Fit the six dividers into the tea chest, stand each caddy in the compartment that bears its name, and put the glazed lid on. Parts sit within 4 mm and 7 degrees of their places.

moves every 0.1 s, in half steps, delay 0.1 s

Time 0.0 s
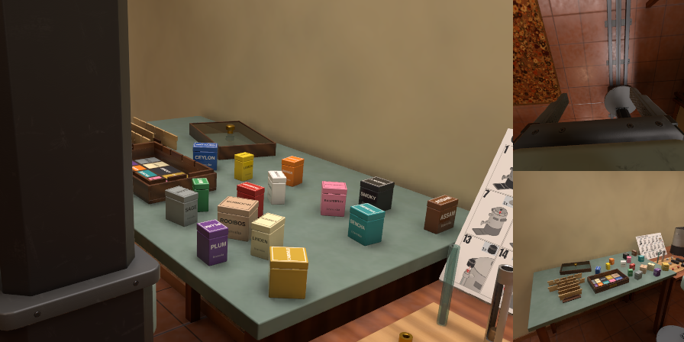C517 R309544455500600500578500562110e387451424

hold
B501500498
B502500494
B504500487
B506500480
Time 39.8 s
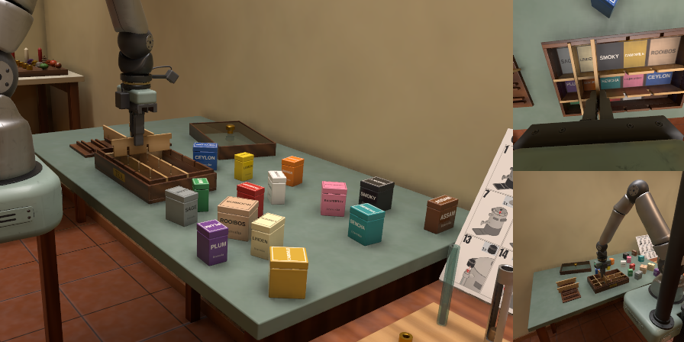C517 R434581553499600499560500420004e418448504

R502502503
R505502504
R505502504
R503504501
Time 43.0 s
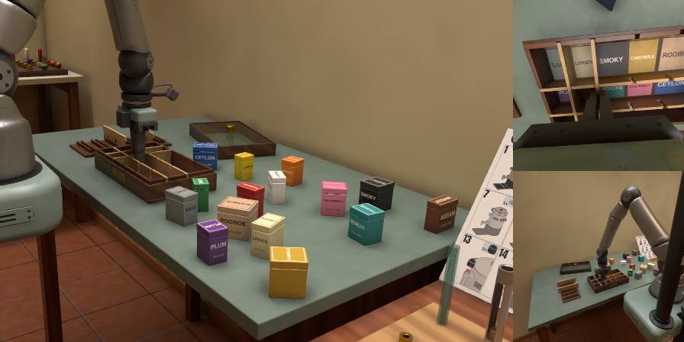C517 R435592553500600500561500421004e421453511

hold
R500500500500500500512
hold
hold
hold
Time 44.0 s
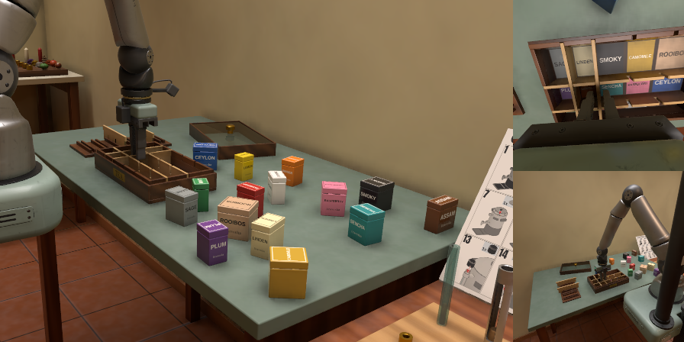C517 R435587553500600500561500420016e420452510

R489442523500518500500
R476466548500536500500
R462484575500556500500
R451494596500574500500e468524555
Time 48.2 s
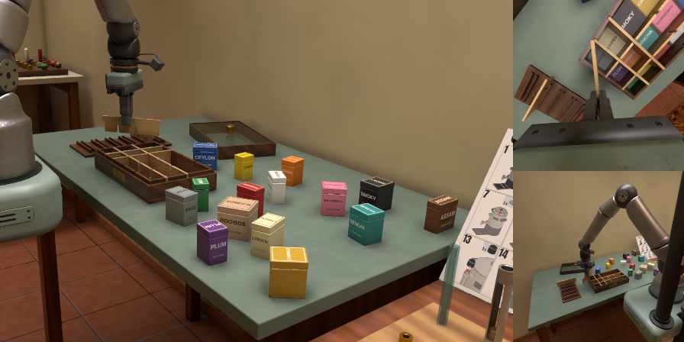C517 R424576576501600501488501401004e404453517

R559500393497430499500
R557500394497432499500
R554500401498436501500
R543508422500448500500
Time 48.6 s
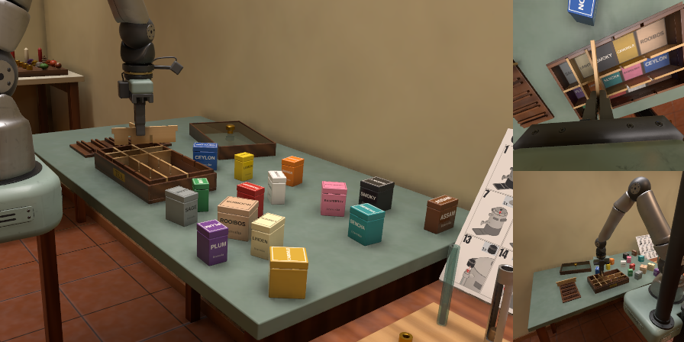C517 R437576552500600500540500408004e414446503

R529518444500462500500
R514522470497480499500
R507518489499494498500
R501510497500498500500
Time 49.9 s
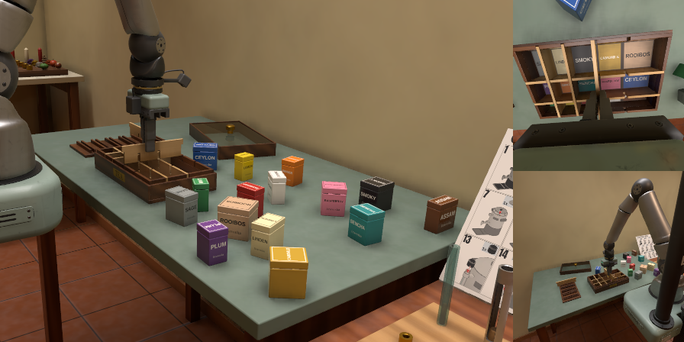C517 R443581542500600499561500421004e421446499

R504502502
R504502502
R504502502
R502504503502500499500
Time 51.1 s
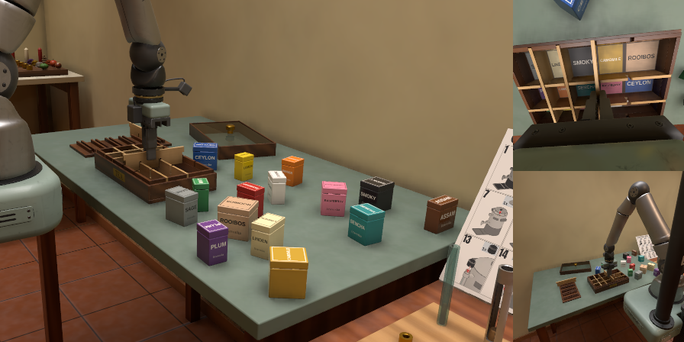C517 R443586542500600500561500421004e423449502

R502502496
R504502495
R504502495
R502504496
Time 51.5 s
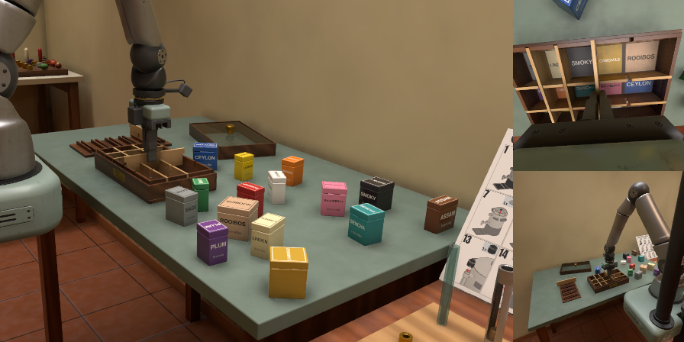C517 R444587542500600500561500421004e424449503

R501508497
R499510498
R500510500
R498506501
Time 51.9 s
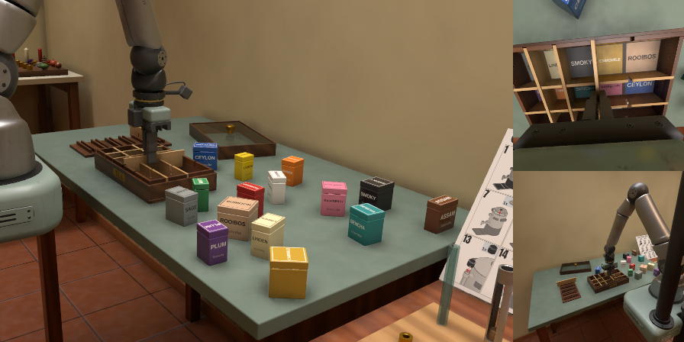C517 R444588542500600500561500421004e424450503

R498504504
R496504505500500500500
R494506506
R498506504
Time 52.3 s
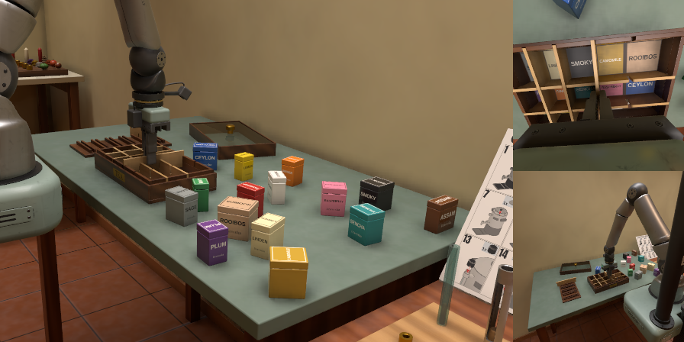C517 R443589542500600500561500421004e424450504

R499506503
R500510500
R500510500
R500508500
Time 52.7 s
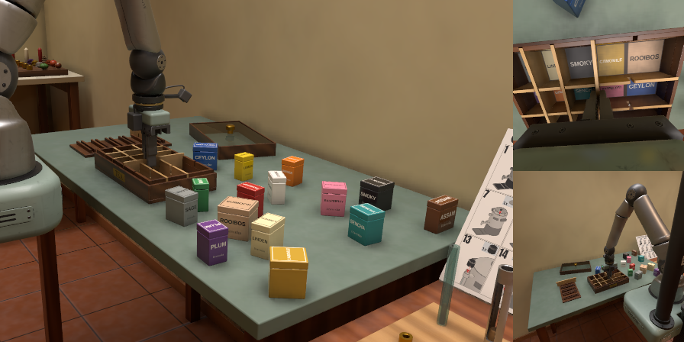C517 R444590542500600500561500421004e424451505

R500506500
R500504500
hold
hold
R500500500500500500512
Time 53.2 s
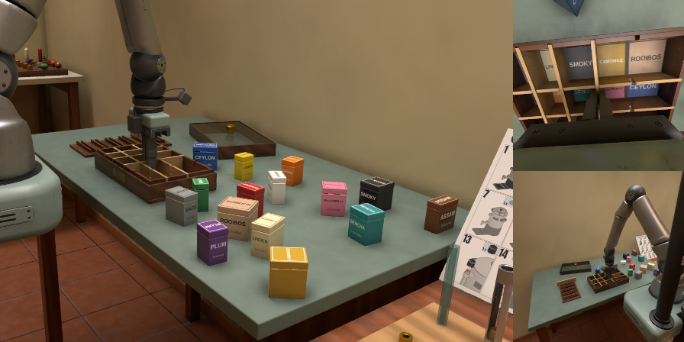C517 R444592542500600500561500421004e425452506

hold
hold
hold
R500496500
R500486500
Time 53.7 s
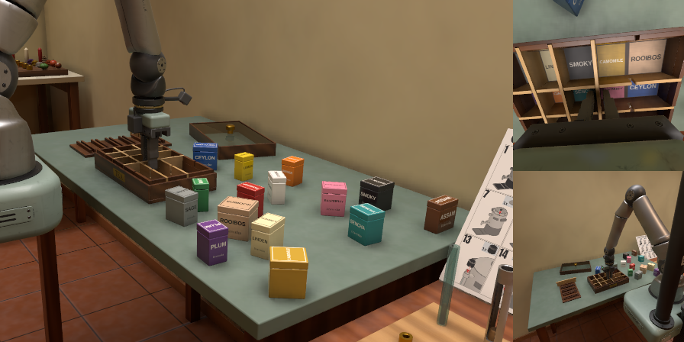C517 R444591542500600500561500421016e425452506

R500470500
R500444500
R496432509500494500504
R491448531500480500500
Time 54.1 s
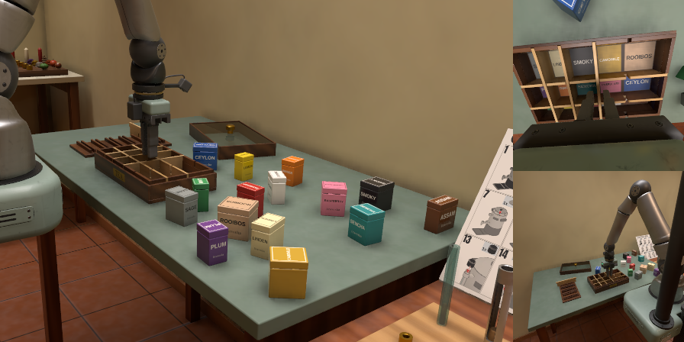C517 R443582542500600500561500421016e422448501

R487470560500466500500
R480488590500450500500e513518529
R473498608500438500500
R472502618500432500500
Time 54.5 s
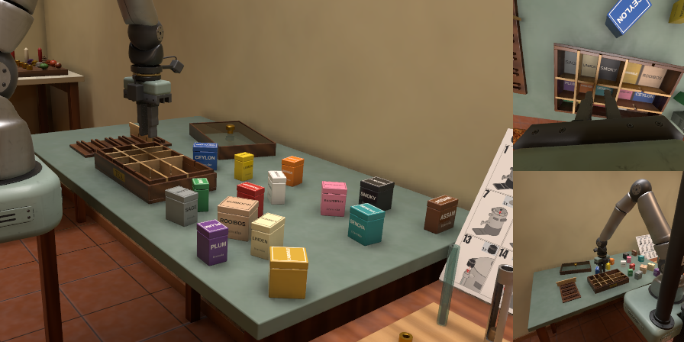C517 R440576558500600500583500444020e421447501

R470500622500430500500
R470500622500430500500
R470500622500430500500
R470500622502430499500
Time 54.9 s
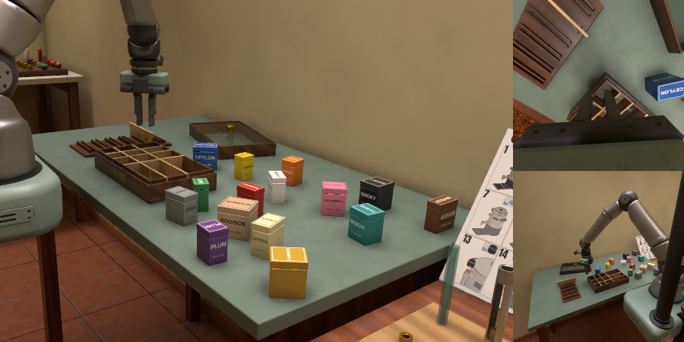C517 R433576585500600500600500495020e425457515

R470502619502432499500
R472502614500434500500
R476506602500442500500
R482520574503458501500
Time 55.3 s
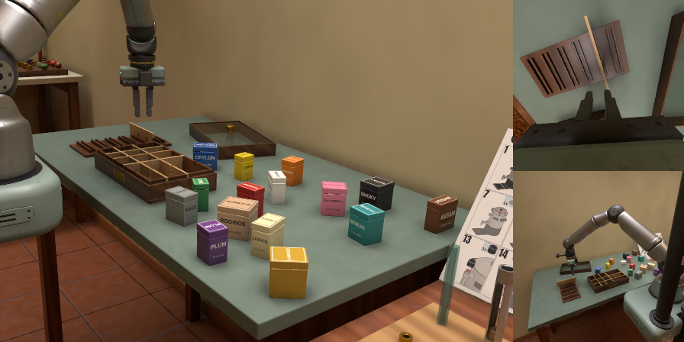C517 R427576608500600499592500540020e427473530

R490532544503474501500
R495530519502488499500
R499520506
hold
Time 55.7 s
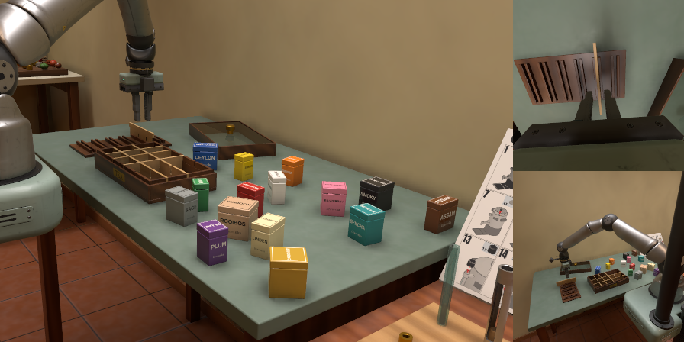C517 R424582619500600500580500560020e426484538

R502504499
hold
R500500500
R500504500
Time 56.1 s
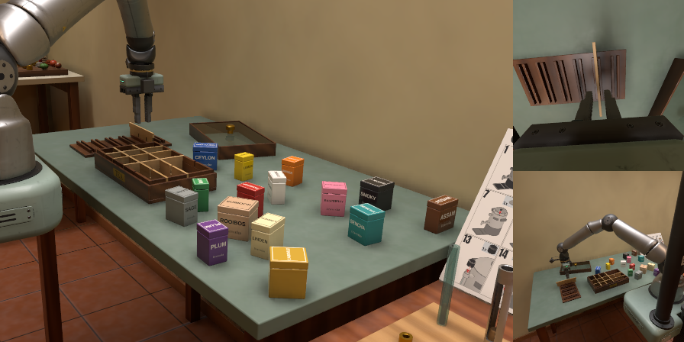C517 R425583619500600500580500560020e426484538

R500518500
R500534500
R500538500
R502534499
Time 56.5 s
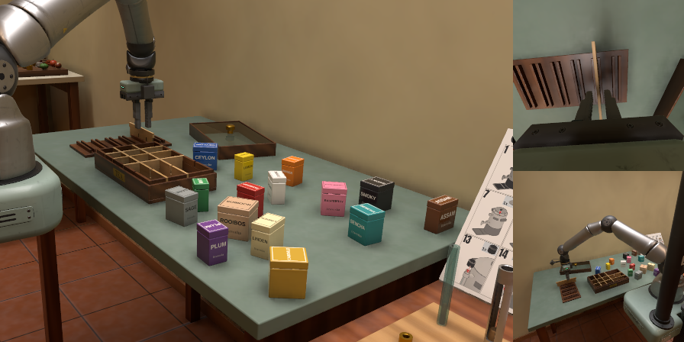C517 R425588619500600500580500560020e427486539

R502520499
R500508500500500500480
hold
hold
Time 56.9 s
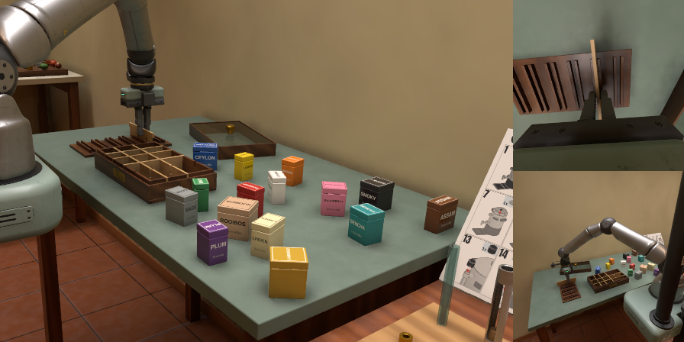C517 R425592619500600500580500560004e427489540

hold
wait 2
R500496500
R500488500
R500470500
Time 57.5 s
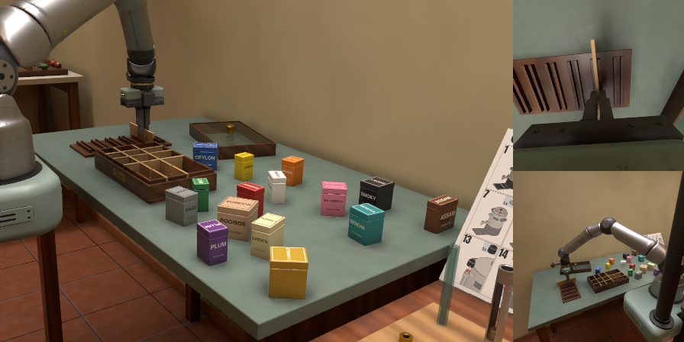C517 R425592619500600500580500560004e427489540

R501444497
R502428492500504500500
R508440474500514500500
R514462451500526500500
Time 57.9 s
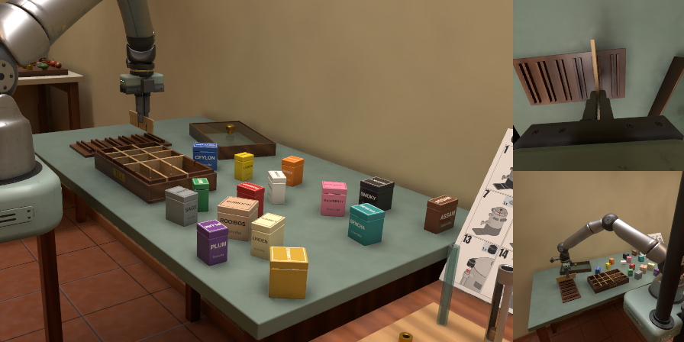C517 R425581618500600500581499559004e426482537

R523482423498538501500
R529494399498550501500
R535498389500556500500
R534500385500558500500
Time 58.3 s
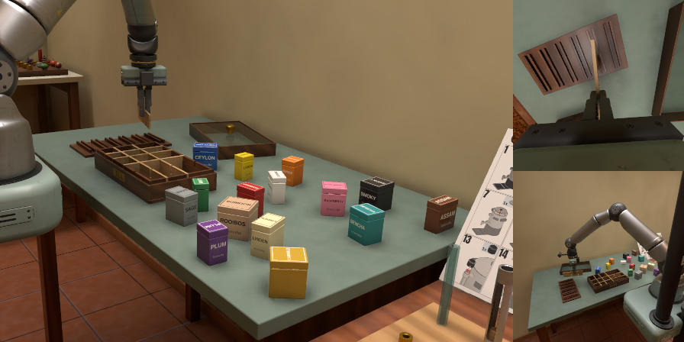C517 R430576602500600500594500533004e427468526

R535500382498560501500
R535500382498560501500
R536500384498558501500
R536500384498558501500
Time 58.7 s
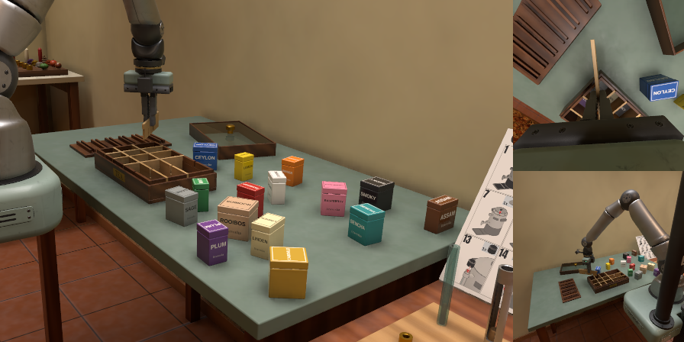C517 R438576576500600501599500488004e425455511

R534500385500558500500
R533500386500558500500
R534500387498558501500
R531502398498552501500
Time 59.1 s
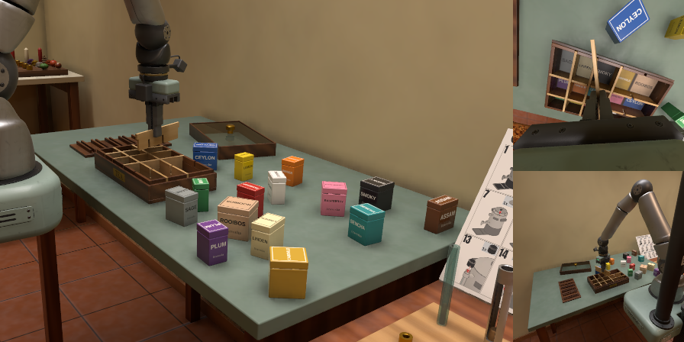C517 R445576550500600501584500445004e423446498

R523510420500540500500
R516518446499526498500
R509520473499512498500
R502518492500504500500
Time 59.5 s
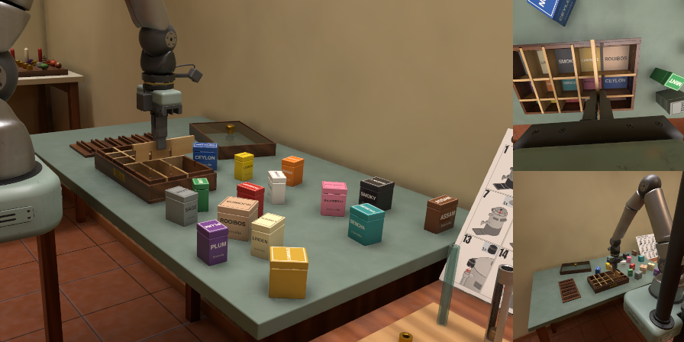C517 R451578532500600501562500422004e422444491

hold
hold
hold
R501502502
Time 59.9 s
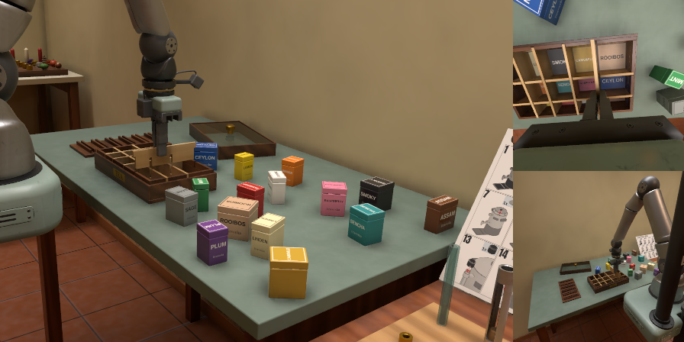C517 R451580531500600500561500421004e423444492

R500504500498500501500
R500506500497500502500
R500508500
R500508500
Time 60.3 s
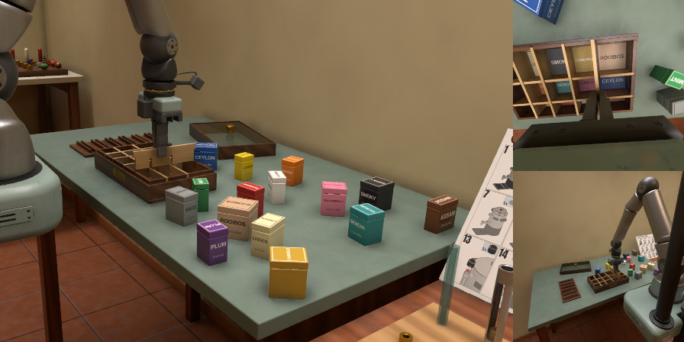C517 R451581531500600499561500421004e424445493

R501504502
R504502502
R505502504
R504504502502500499500
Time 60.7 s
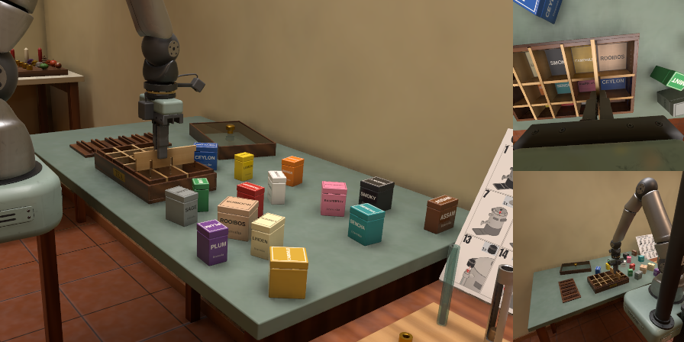C517 R452582531499600499561500421004e425446494

R501506502
R500510500
R500512500502500499500
R500510500
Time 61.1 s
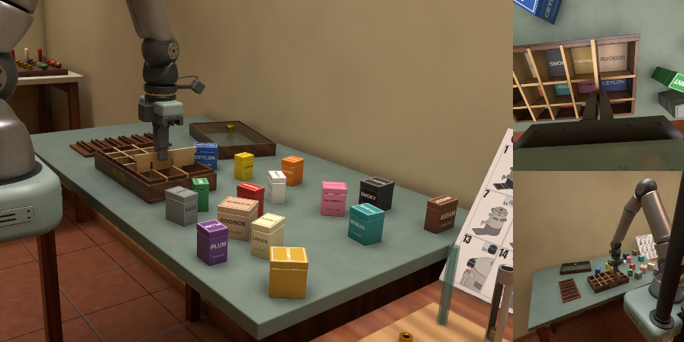C517 R452583531500600500561500421004e426446494

R500510500
R500512500
R500510500
R500508500
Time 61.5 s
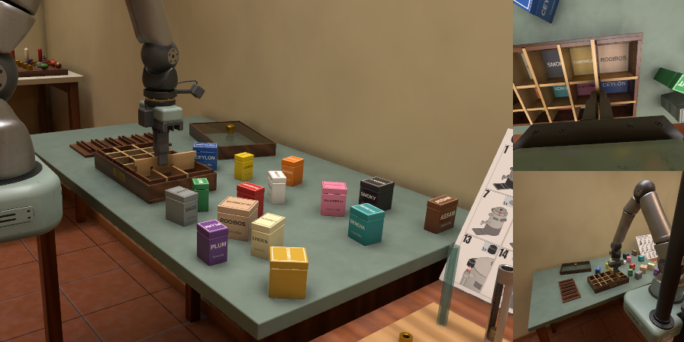C517 R452586531500600500561500421004e427447496

R501506497
R502504496
R502502496
R502500496
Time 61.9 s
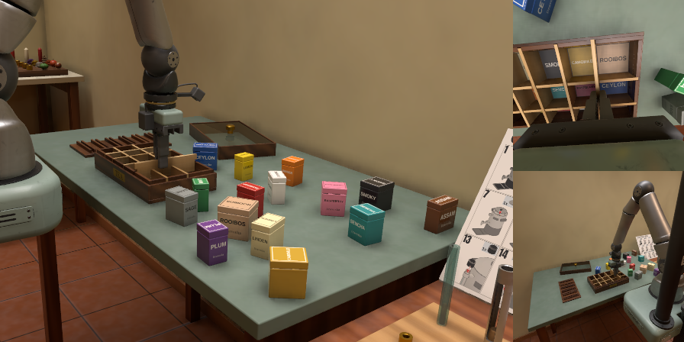C517 R452587531500600500561500421004e428448497

R501504497
R500506500
R500508500
R500508500
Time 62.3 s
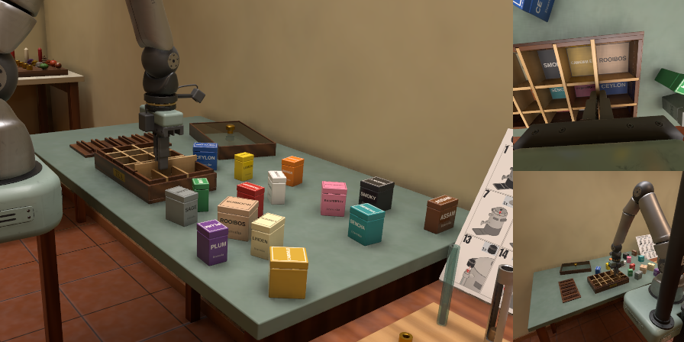C517 R452588530500600500561500421004e428448497

R498504501
R498506504
R494506506
hold
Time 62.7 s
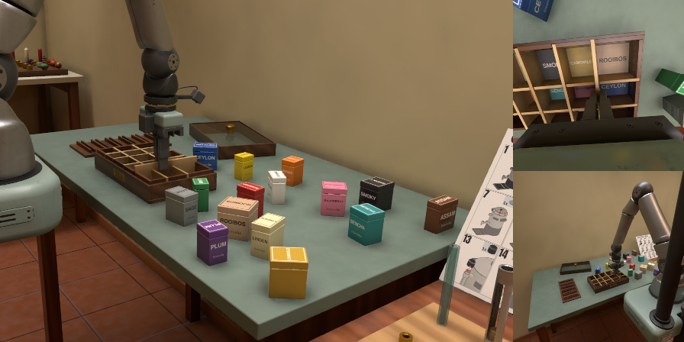C517 R452588531500600500561500421004e428449498

R498506504
R499508503
R501510502
R502510499
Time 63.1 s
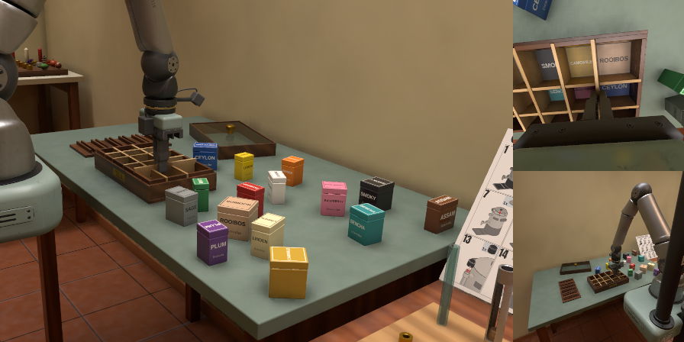C517 R452590531500600500561500421004e429449499

R502508499
R500506500
hold
hold
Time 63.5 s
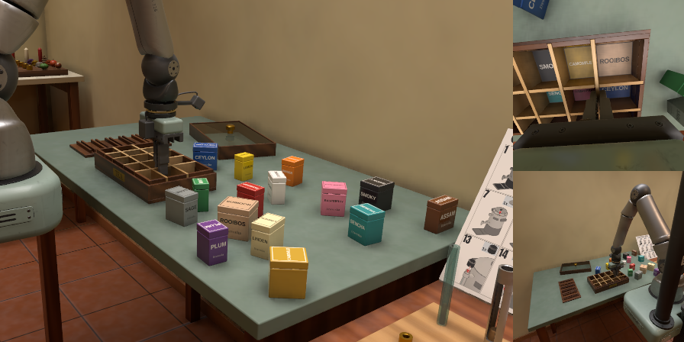C517 R452591531500600500561500421004e430451500

hold
R502500499500500500512
hold
hold
hold
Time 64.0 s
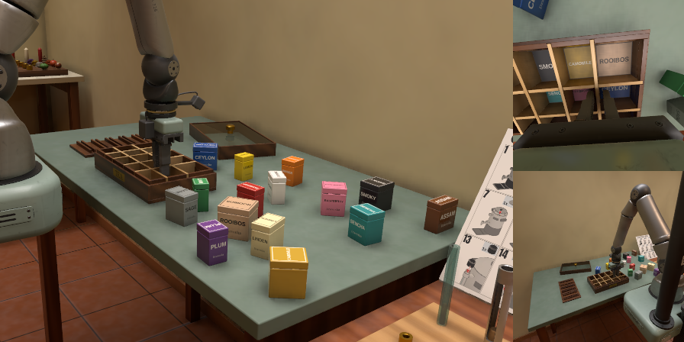C517 R452591531500600500561500421016e430451500

R500496500
R500484500
R499464498
R501438497
R505434485500498500540
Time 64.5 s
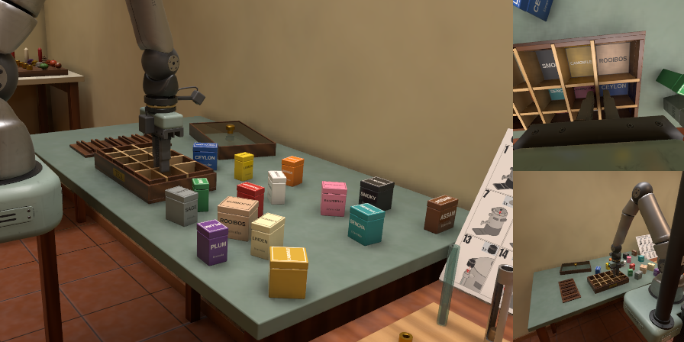C517 R452587530500600500561500421016e428448497

R513452464500494500540
R524476436500492500540
R535492408500488500520
R541498392500484500500
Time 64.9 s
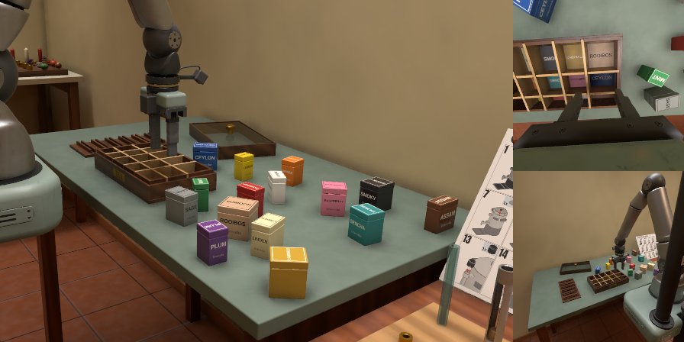C517 R455577522500600500564500423057e422442485

R544500386500484500500
R542502389500484500500
R535508401497486499500
R527514427497490499500
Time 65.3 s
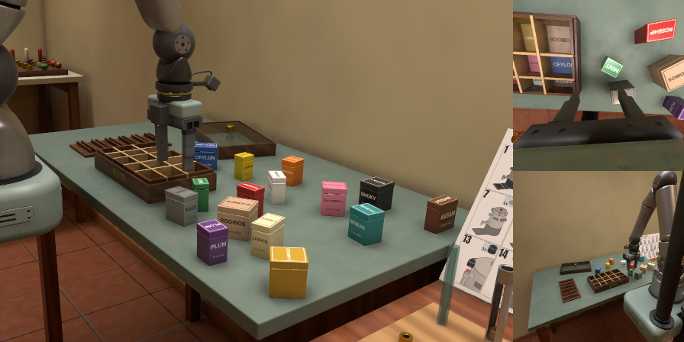C517 R464576498500600501573501431068e424440473

R516518457
R509516480500498500500
hold
R500502500
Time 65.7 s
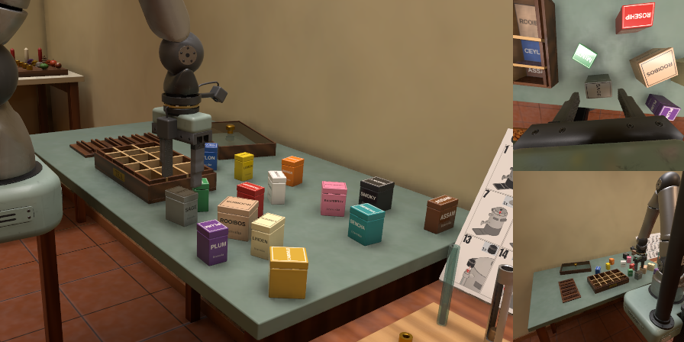C517 R468580487500600501576500435068e429441470

hold
hold
R500514500
R500530500
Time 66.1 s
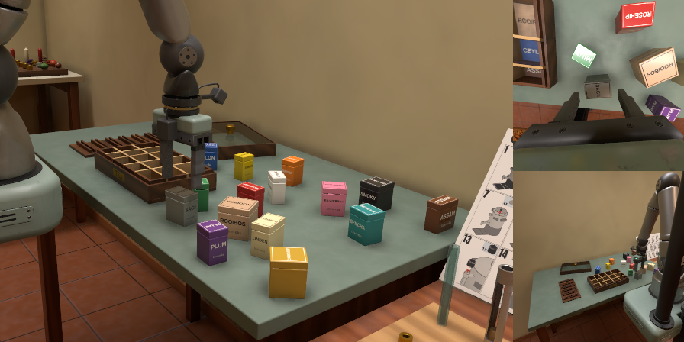C517 R468580487500600500576500435068e429442470

R498538501
R498534501
R498522501
R500508500499502498460
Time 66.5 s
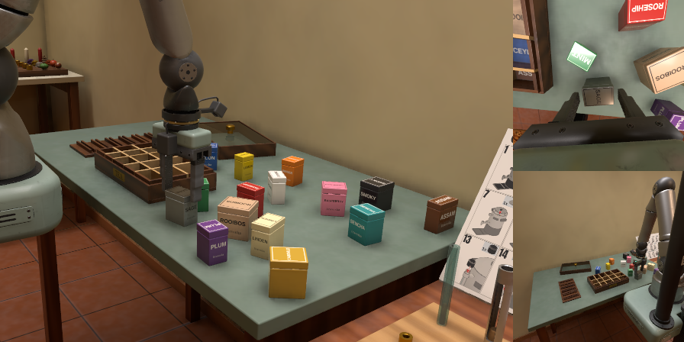C517 R468587487500600500576500435068e436445472

R500502500499502498460
R500500500500500500460
R500500500500500500490
R500500500500500500490
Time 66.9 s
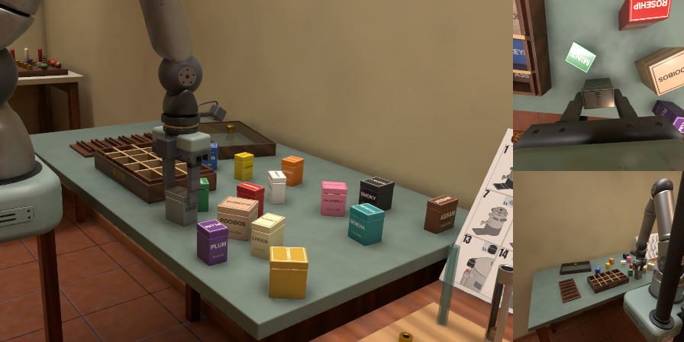C517 R468588487500600500576500434053e437446473

R500500500500500500490
R500498500
R500490500
R500476500
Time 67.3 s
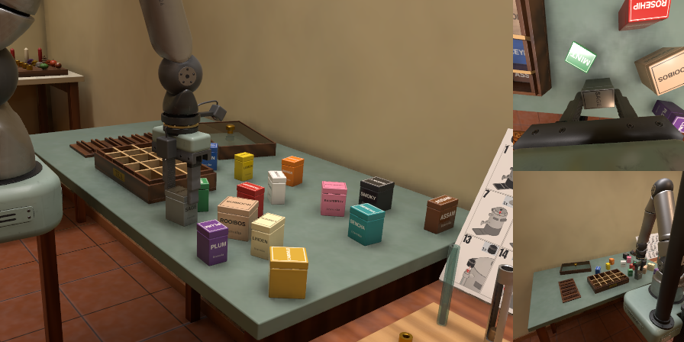C517 R468588487500600500575500434053e437446473

R500448500
R499424503500498500500
R495420510500494500500
R491430524501490502500
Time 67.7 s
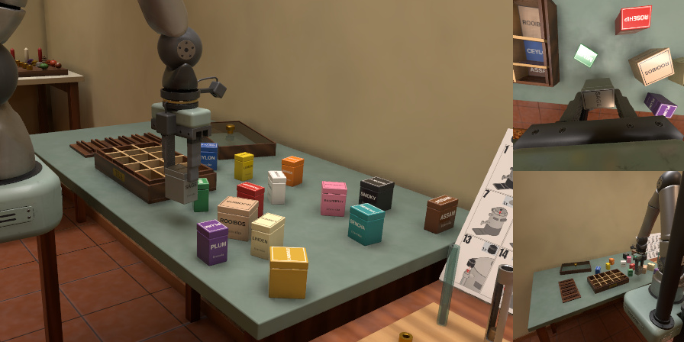C517 R468575487501600500576499435053e426440470

R483456553501478502500
R472482581500464500500
R463496600498454501500
R460498610500450500500
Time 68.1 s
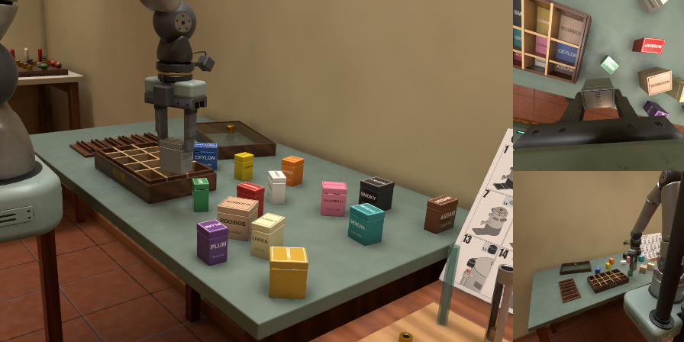C517 R463567501500600500588500453053e416437470

R458500615500448500500e518510529
R458500615500448500500e526512534
R460500614501450502500
R458500615503450501500
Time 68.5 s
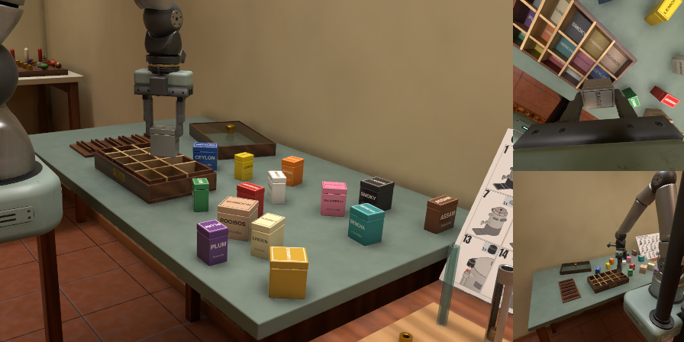C517 R454567526500600499600500491053e419439477

R457502613502448499500
R457500613500448500500
R458500615501450502500
R459500612501450502500
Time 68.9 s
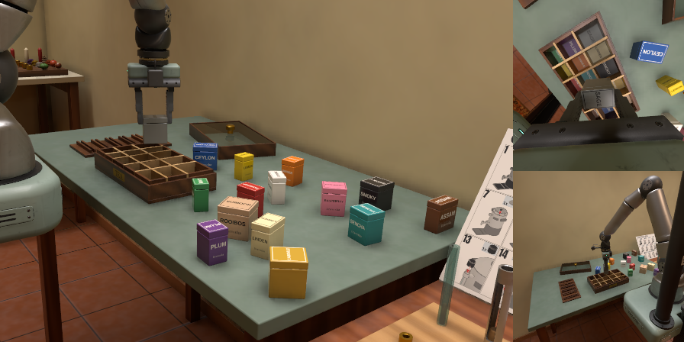C517 R444567552500600499595500531053e425444489

R464502598502456499500
R471504579502464499500
R482510551500478500500
R491514524500490500500
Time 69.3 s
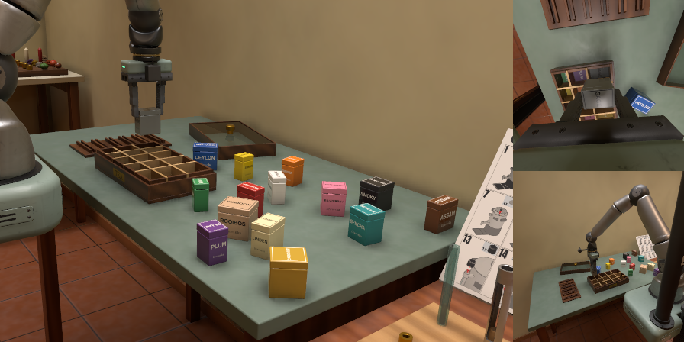C517 R437568572500600500581500558053e430451501

R496510509
hold
hold
hold
R502510499
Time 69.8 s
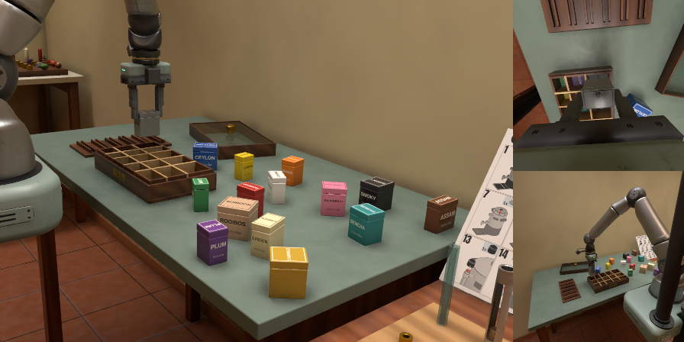C517 R436570574500600500580500560053e431453504

R502522499
R500530500
R500534500
R500538500
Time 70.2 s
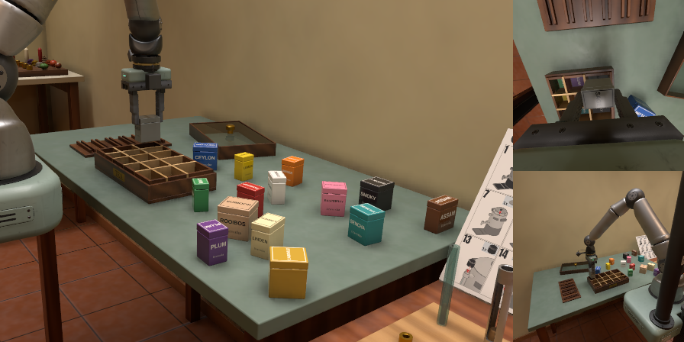C517 R436574574500600500580500560053e432455506

R499540498
R499536498
R498532501
R500524500
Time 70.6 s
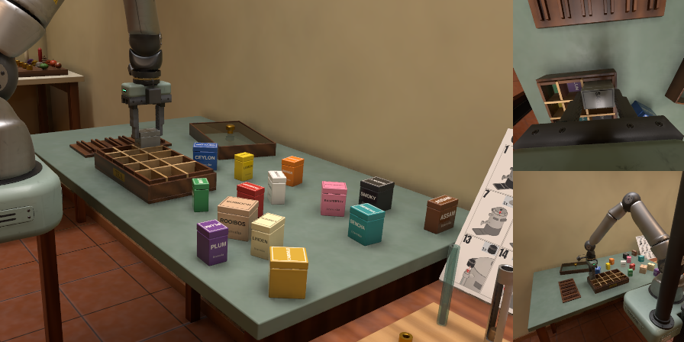C517 R436582574500600500580500560053e434459511

R502514499
hold
hold
hold
